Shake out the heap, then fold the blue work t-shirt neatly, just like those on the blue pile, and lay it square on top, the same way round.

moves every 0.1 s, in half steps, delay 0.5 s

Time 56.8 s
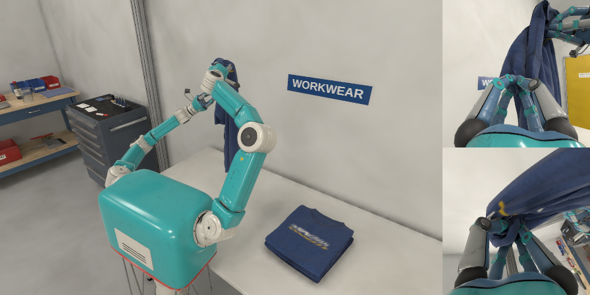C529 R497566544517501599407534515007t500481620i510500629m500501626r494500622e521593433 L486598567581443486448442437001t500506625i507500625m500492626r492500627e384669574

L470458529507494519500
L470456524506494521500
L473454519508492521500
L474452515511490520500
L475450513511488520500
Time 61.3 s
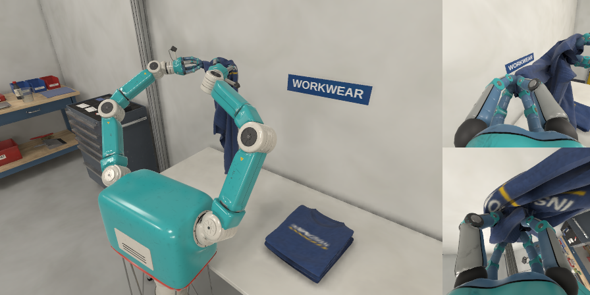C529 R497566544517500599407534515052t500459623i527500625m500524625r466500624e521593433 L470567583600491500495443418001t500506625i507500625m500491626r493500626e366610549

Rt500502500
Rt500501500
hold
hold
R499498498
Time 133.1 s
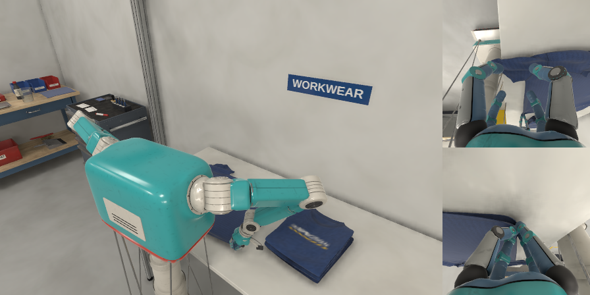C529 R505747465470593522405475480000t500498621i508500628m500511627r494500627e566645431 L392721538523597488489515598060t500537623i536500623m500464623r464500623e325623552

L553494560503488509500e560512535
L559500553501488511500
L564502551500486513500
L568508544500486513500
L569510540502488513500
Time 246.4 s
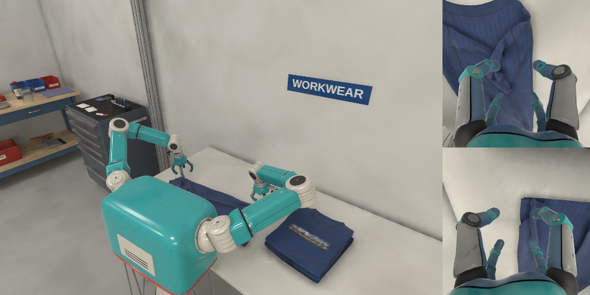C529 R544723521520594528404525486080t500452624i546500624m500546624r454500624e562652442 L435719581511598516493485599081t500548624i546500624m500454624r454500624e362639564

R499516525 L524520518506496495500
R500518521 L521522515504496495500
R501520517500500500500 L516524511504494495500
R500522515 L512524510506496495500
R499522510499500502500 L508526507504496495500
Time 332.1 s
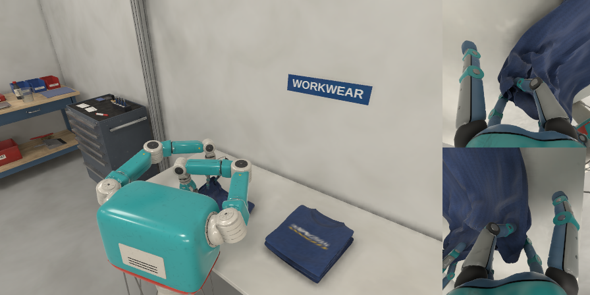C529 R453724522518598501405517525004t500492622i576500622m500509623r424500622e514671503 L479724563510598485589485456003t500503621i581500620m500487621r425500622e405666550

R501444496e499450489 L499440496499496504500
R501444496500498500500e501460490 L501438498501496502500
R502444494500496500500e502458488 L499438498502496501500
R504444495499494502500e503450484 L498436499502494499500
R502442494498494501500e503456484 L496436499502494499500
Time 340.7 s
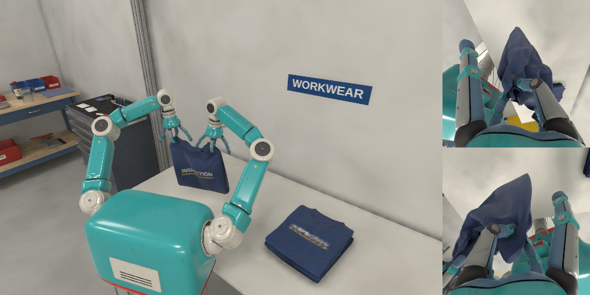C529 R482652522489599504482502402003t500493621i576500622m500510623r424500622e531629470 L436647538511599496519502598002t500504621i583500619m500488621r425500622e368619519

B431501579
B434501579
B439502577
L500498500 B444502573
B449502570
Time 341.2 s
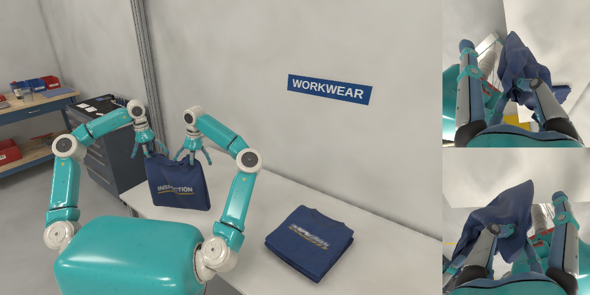C529 R459652496488599502497502400003t500493621i576500622m500510623r424500622e517629453 L412647504512599498503502600002t500504621i583500619m500488621r425500622e348619477

B457503564
B466505556
R503498505 B475505549
L503500505 B485506542
B493506529
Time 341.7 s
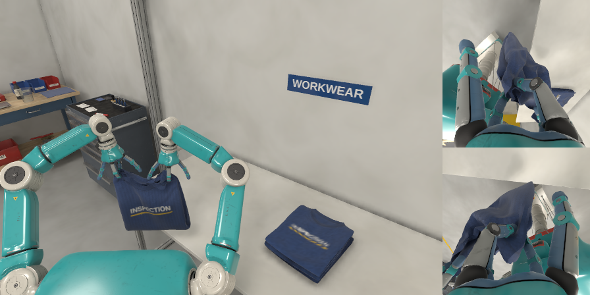C529 R440652468488599500514502401003t500493621i576500622m500510623r424500622e503629435 L391647468512599500486502599002t500504621i583500619m500488621r425500622e333619430

R499500502 B498507511
R506498500 L504498501 B499508497
R506496495 B499508485
L502494492 B499508476
B499507468
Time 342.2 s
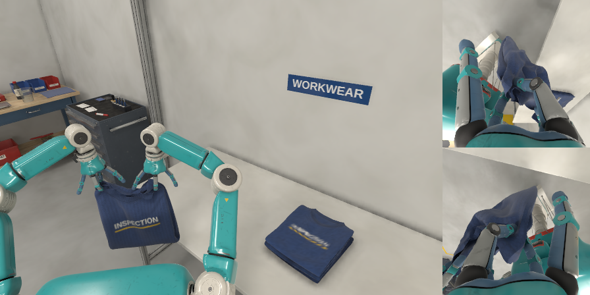C529 R430652457488599499524502403003t500493621i576500622m500510623r424500622e496629429 L382647452512599501476501597002t500504621i583500619m500488621r425500622e327619404

L502498501500502500500 B499506462
L502498501 B499505458
B500504454
R501496498 L501496498 B500502450
B500500444
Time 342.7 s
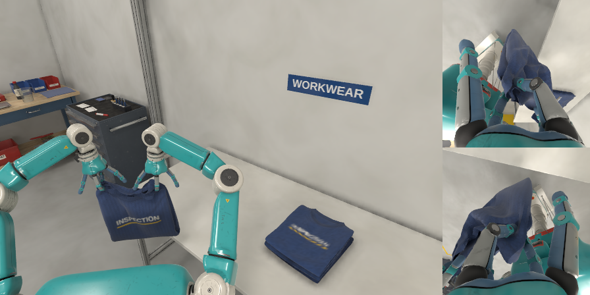C529 R432652456488599499523502403003t500493621i576500622m500510623r424500622e497629428 L383647452512599501477502597002t500504621i583500619m500488621r425500622e328619405

B501498440
R501498498 B501496438
R500498500500502500500 B501494433
L501498498 B501492430
L502498499 B501490426
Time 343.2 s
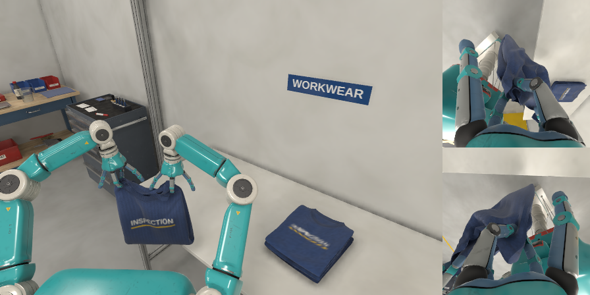C529 R449652452488599501504502400003t500493621i576500622m500510623r424500622e507629414 L401647457512599499496502600002t500504621i583500619m500488621r425500622e337619418

R501498498 B501487425
B501485423
R502498499 B501482426
B499479428
B498476429
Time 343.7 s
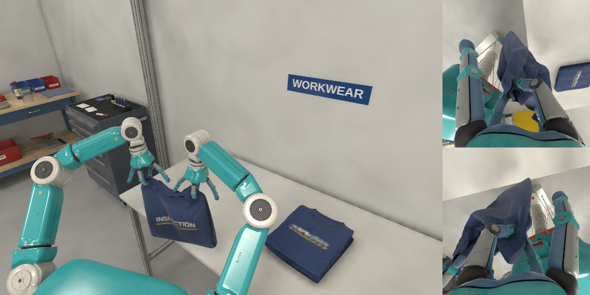C529 R472652441489599504479502402003t500493621i576500622m500510623r424500622e518629390 L426647458511599496521502598002t500503621i583500619m500488621r425500622e354619436

B497472423
L503496497 B497470423
B497466423
B498463423
R499496498 B499460425
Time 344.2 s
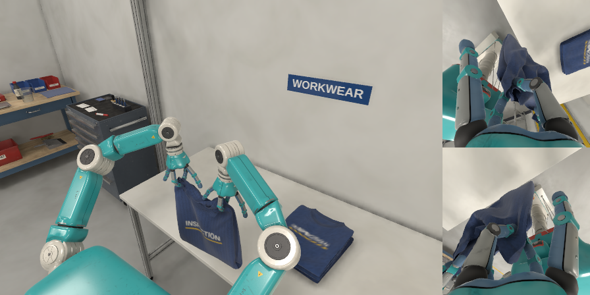C529 R496652423491599507450502413003t500493621i576500622m500510623r424500622e525629360 L458647453510599493550502587002t500503621i583500619m500488621r425500622e383619454

B500457426
L498498499 B502454424
B504452423
B507449432
B508446447
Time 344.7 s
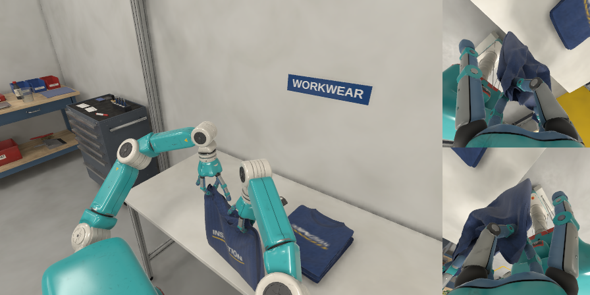C529 R513652397493599510426502433003t500493621i576500622m500510623r424500622e521629329 L486647437507599490574502567002t500503621i583500619m500488621r425500622e415619461

B507444454
B506441460
B506439466
B505437468
L499498502 B505436473
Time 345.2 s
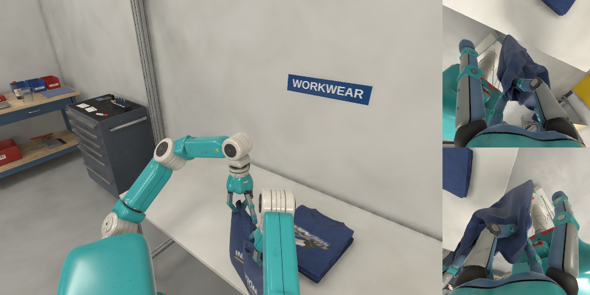C529 R522652367497599512409502459003t500494621i576500622m500510623r424500622e508629300 L509647413503599489591502541002t500503621i583500619m500488621r425500622e448619459

B504434479
R500498500 B503432484
B503431488
R498496501 B503429494
B502428501
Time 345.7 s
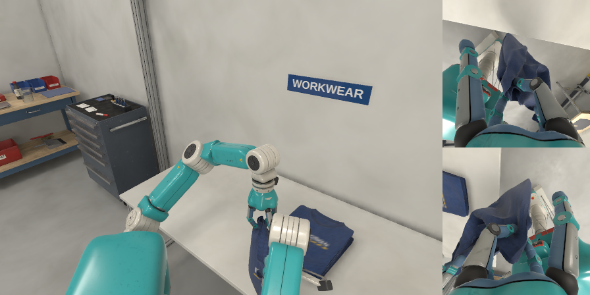C529 R525652346499599512402502480003t500494621i576500622m500509623r424500622e496629283 L522647395501599488598502520002t500503621i583500619m500488621r425500622e473619451

B501427507
B500427508
B500427503
L496496501 B505429498
B515428517
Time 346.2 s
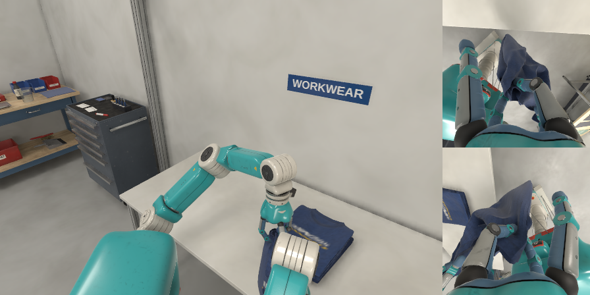C529 R526652334501599512400502492003t500493621i576500622m500509623r424500622e488629274 L528647383499599488600502508002t500503621i583500619m500488621r425500622e488619445

B525429546
R503500509500498500500 L505500510 B532431565
L496496505498498499500 B538434578
R498496499 L496496499 B544437586
L501498502500500500500 B550441595
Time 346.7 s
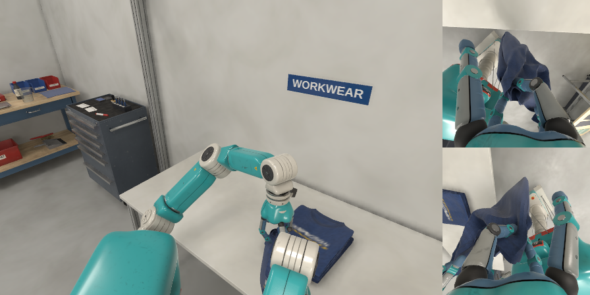C529 R526652333501599512400502492003t500494621i576500622m500509623r424500622e489629273 L529646382500599488600501508002t500503621i583500619m500488621r425500622e490619444

B555444603
R499498504 B558449607
B559453606
B559458605
B559462602
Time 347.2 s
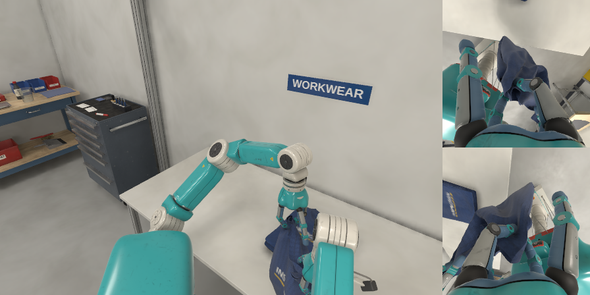C529 R549652350499599512403502476003t500494621i576500622m500509623r424500622e517629282 L544646398502599488597501524002t500503621i583500619m500488621r425500622e496619452

B557465599
L498496501 B555469594
B551472588
L499498502 B544475579
B538477569
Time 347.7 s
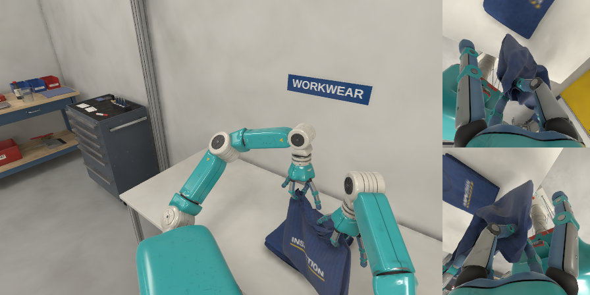C529 R577652386496599511414502449003t500494621i576500622m500509623r424500622e565629311 L558647431505599489586501551002t500503621i583500619m500488621r425500622e496619468

B530479558
B521480548
B513481537
L495494494
R497496497
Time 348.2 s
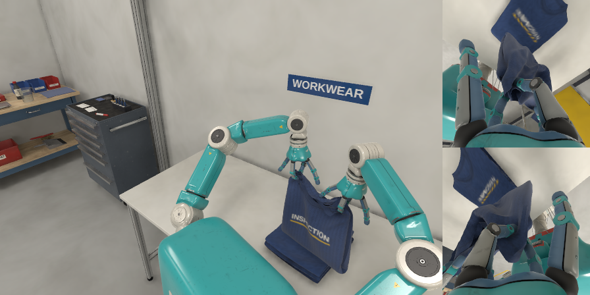C529 R592652419493599510427502431002t500494621i576500622m500509623r424500622e597629345 L563647459507599490573502569002t500503621i583500619m500488621r425500622e494619481

hold
hold
hold
hold
hold
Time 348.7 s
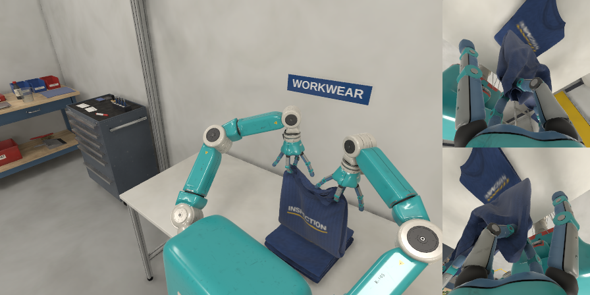C529 R592652430492599509434502425002t500494621i576500622m500509623r424500622e607629360 L560647467508599491566501575002t500503621i583500619m500488621r425500622e490619484

hold
B500500500
hold
hold
hold
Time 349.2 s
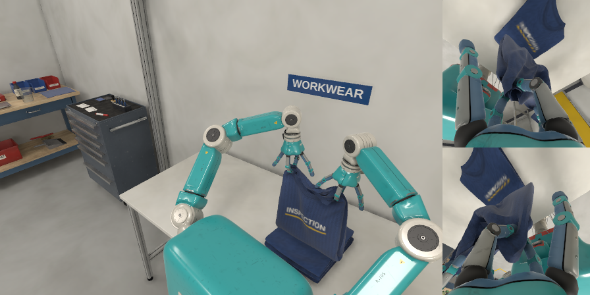C529 R592652431492599509434502425002t500494621i576500622m500509623r424500622e607629361 L561647468508599491566502576002t500503621i583500619m500488621r425500622e490619484

R500498500
hold
hold
L499496498
hold
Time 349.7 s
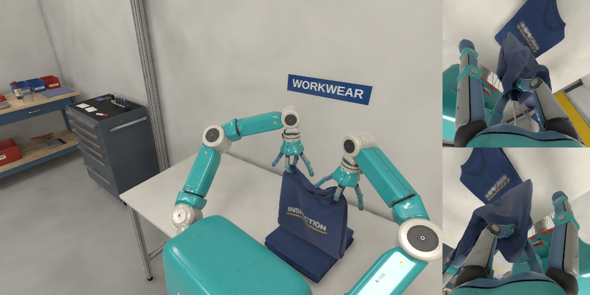C529 R592652431492599510435502424002t500494621i576500622m500509623r424500622e607629361 L560647467508599491565501576002t500503621i583500619m500488621r425500622e489619484

hold
hold
R499496498
hold
hold
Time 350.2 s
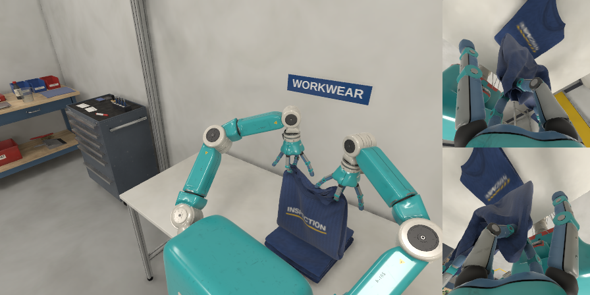C529 R592652431492599509435502424002t500494621i576500622m500509623r424500622e608629361 L560647468508599491565502576002t500503621i583500619m500488621r425500622e489619484

hold
hold
hold
hold
hold
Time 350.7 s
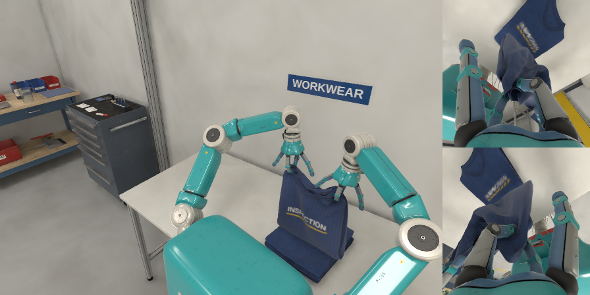C529 R592652431492599509435502424002t500494621i576500622m500509623r424500622e608629361 L561647468508599491565502576002t500503621i583500619m500488621r425500622e489619484

hold
hold
hold
R495498494 L497498495 B501500501
R491498489 L493498489 B504500504
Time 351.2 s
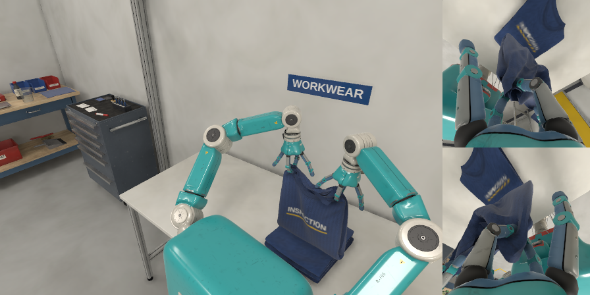C529 R593652431492599509434502425002t500494621i576500622m500509623r424500622e608629361 L561647468508599491565502576002t500503621i583500619m500488621r425500622e490619484

R490496484500502500500 L490496484500502500500 B508500508
R489496482 L488496484 B510500513
R484498483 L486498485 B511500517
R480496482 L482496484 B511501516
R485496481500502500500 L488496484500502500500 B509502513
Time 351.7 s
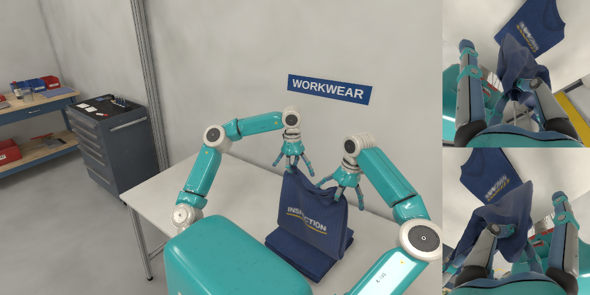C529 R592652430492599509434502425002t500494621i576500622m500509623r424500622e608629361 L561647467508599491565501576002t500503621i583500619m500488621r425500622e490619484

R495498482 L500496485 B506502508
R501496484500502500500 L506496487500504500500
R502496486500504500500 L507496490500504500500
R501496490500504500500 L504496493500504500500
R502498494 L505498497
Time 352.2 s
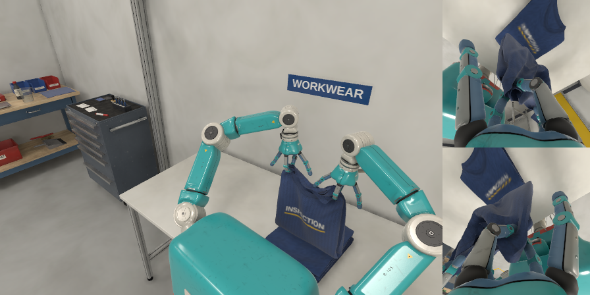C529 R591652433492599509436502423002t500494621i576500622m500509623r424500622e614629364 L558647469509599491563501577002t500503621i583500619m500488621r425500622e488618488

L502498499
hold
R499496498
hold
hold
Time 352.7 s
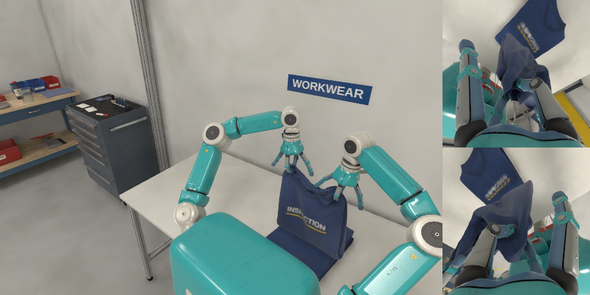C529 R592652431492599510435502424002t500494621i576500622m500509623r424500622e617629364 L560647468508599491565502576002t500503621i583500619m500488621r425500622e489618487

hold
B500500500
hold
hold
R497498497 L497498497
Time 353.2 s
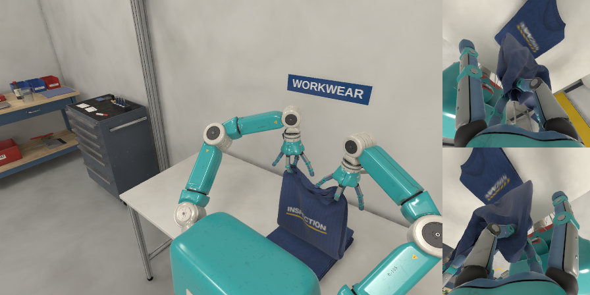C529 R592652431492599509435502424002t500494621i576500622m500509623r424500622e617629363 L560647468508599491565502576002t500503621i583500619m500488621r425500622e490618487

R493498496 L493498496
R487500494 L485498493
R483502493500498500500 L480500492500498500500
R478504489 L476502491
R475506486500498500500 L472504489500498500500
R475508486500498500500 L470506489
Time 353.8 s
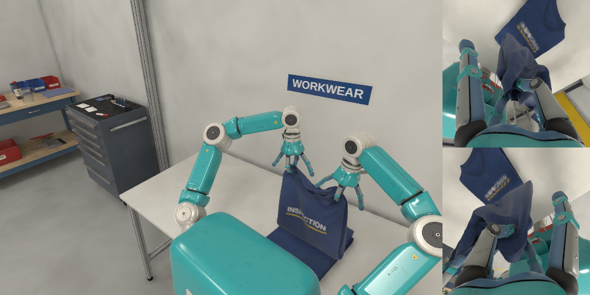C529 R592652431492599509435502424002t500494621i576500622m500509623r424500622e617629363 L560647468508599491565502576002t500503621i583500619m500488621r425500622e490618487

R474510488500498500500 L470508489500498500500
R476510489500498500500 L472508489
R478512489 L474510490500498500500
R478512489500498500500 L474510490
R478512489500496500500 L474512490500498500500
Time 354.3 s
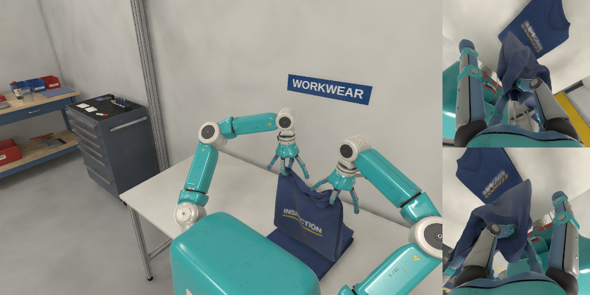C529 R588654429492599509436502424002t500494621i576500622m500509623r424500622e617629363 L555648466508599491564502576002t500503621i583500619m500488621r425500622e485617489

R478514489 L476512491
R481514488e500498494 L478514489500498500500
R481516488 L480516490
R480518490 L480518492
R484520491 L481520492
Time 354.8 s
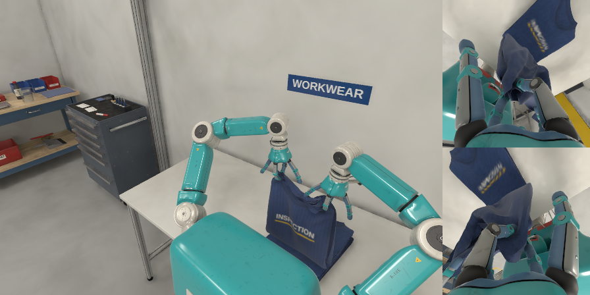C529 R581658426492599509437502422002t500494621i576500622m500509623r424500622e618630362 L547652463508599491563501578002t500503621i583500619m500488621r425500622e478618492

R486518492 L483520493
R488516492 L485518493
R489514495 L487514494
R493508496 L490510497
R497504497 L494504498
